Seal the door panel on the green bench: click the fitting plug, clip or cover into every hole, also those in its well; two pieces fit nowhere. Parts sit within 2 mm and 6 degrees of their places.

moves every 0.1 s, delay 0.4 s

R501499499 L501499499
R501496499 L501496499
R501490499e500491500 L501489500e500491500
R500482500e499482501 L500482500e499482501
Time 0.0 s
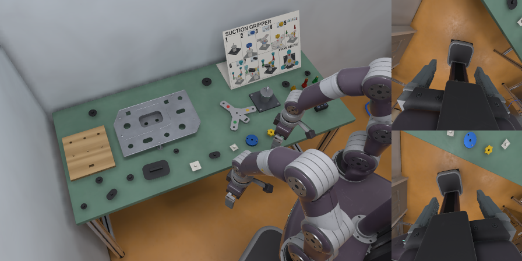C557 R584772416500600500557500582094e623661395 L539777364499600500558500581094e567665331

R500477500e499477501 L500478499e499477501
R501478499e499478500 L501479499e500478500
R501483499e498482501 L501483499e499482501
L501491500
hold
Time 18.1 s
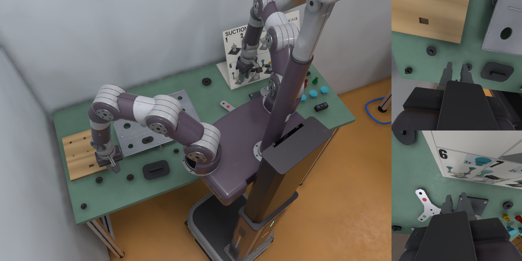C557 R565817532500600499573501568023e568693511 L416820408500600500593500537023e442697404

R554499516 L483502478
R555500517 L482501478500499500500
R555500517 L483502478
R554499517500500500500 L483502478
R554499516 L482502478
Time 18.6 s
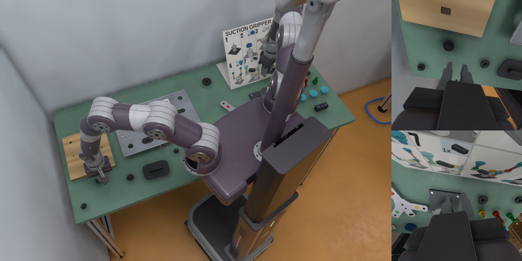C557 R589817540499600499573501568023e589695514 L408822398500600500593500537023e438701395

R555500517 L482502478
R555500517 L483502478500499501500
R555500516 L482502477
R553500516 L483502478
R547500514 L485504481
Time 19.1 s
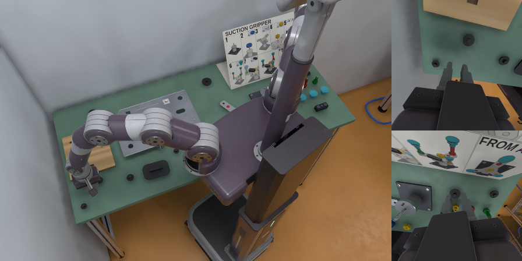C557 R619817549498600499573502568023e607700514 L398823386500600500592500538023e435706387

R539501512 L488505485
R527503508 L491505490
R517505505 L495504493500499500500
R509504503
R505502501 L499501498
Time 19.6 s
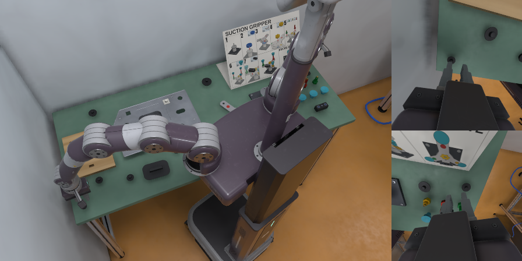C557 R645817558498600498573502568023e621712513 L389825375500600500592500539023e433713380

hold
hold
hold
hold
hold
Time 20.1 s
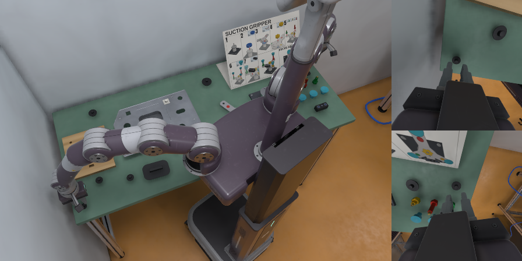C557 R652819560499600499573502568023e625720512 L387826373500600500592500540023e432716379

R499499499
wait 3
R500509499 L500508499
R499518499 L500517498
R499525499 L501521499
R500526500 L501519499
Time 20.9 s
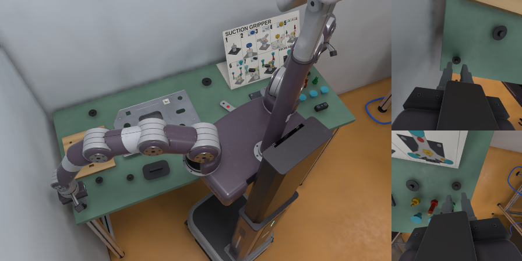C557 R651819560499600499573501568023e624720512 L387826373500600500592500540023e432717379

R500526499 L501514500
R500523499 L500508499
R501517499 L500503499
R501511499 L500501499
R501506500
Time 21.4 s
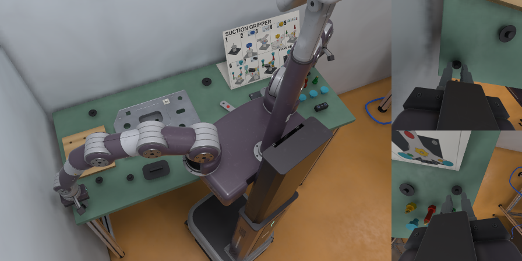C557 R651828560499600499573502568023e624729513 L387834373500600500592500540023e432724378

R500503500
R500501500
hold
hold
R500500499500500500477 L500500499500500501477
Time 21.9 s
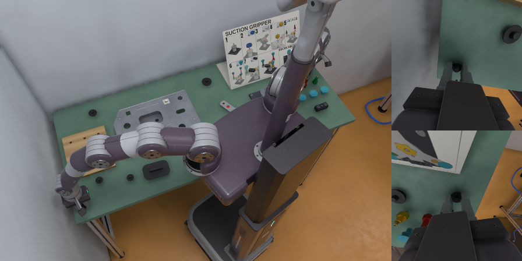C557 R651837560499600499573502568023e624738512 L387836373500600500592500540023e431726378

hold
hold
hold
R500495499 L501497500
R500485499 L501491500
R500471499 L503482502
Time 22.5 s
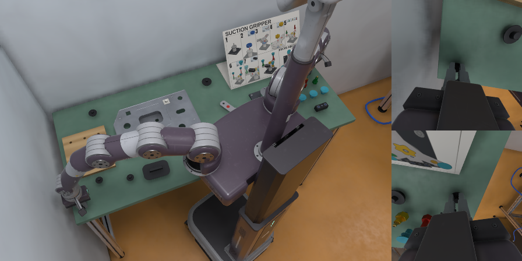C557 R651837560499600499573501568012e624738512 L387836372499600500592501540011e432726378

R500459498 L507476505500500499500
R491456495 L513477510500499499500
R475461491 L520483517
R460474486 L525489523500499499500
R450487484 L526492525500498499500
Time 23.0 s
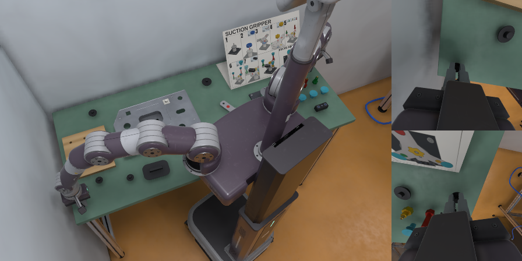C557 R651829560500600500573500568011e624731513 L388831373499600500592501540011e432722379

R445496482 L526493526
R444499482 L526493526
R445499482 L526493527500498500500
R445499481 L525493527
R445499482 L524493528501499499500
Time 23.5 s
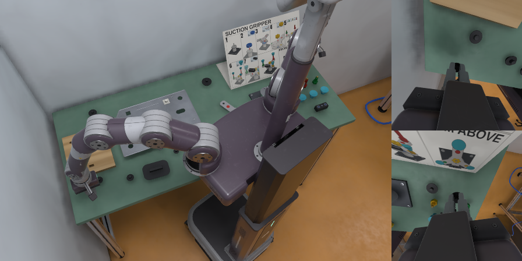C557 R634816554500600500574500568011e617707513 L399824384499600499591501542011e435708385

R444499482 L523493528501499499500
R444499482 L522493529501498499500
R444500481 L522493529
R445500481 L521493530500499500500
R445499482 L521494530500498500500
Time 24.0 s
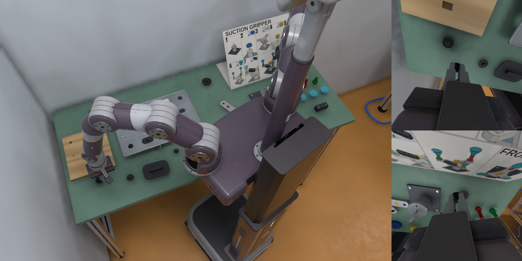C557 R605815545500600499574500568011e601697513 L411821399499600499590501544011e439700395

R445499482 L520495531
R444499482 L519495532501499499500
R444500481 L518495532501499499500
R444500482 L517495532501498500500
R445499482 L517496533
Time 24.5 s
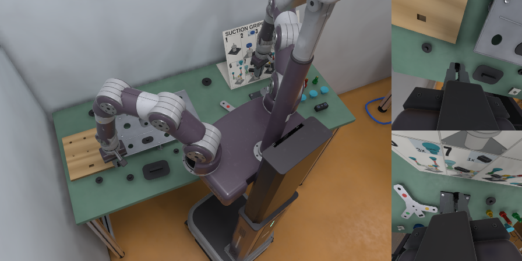C557 R577815536501600499574500568011e581693512 L422818415499600499588501547011e445695407

R445499482 L516496534
R444499481 L515496535501499499500
R444499481 L515497535501498499500
R444499482 L514498534
R445499482 L513499535500499500500
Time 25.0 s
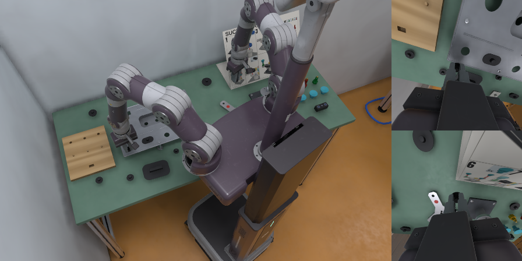C557 R548815527501600499574500568011e560692507 L431816432499600499587501549011e452693420

R445500482 L512500536500498500500
R444499482 L511501537
R444499482 L510502536501499500500
R445499481 L510504535501499500500
R449500483 L509505533501498500500
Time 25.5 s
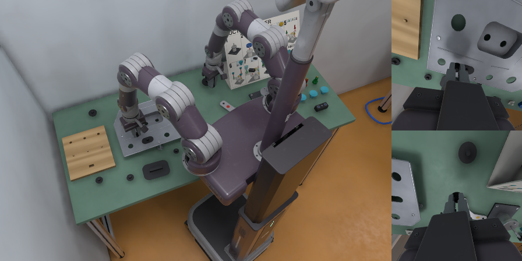C557 R520815518501600499574500568011e541694498 L438815450499600499586501551011e459693431

R456501485 L507507528
R467502488 L505507520501499500500
R479504492 L504506512501499500500
R488504495 L503504506
R495502498500500500500 L501502503
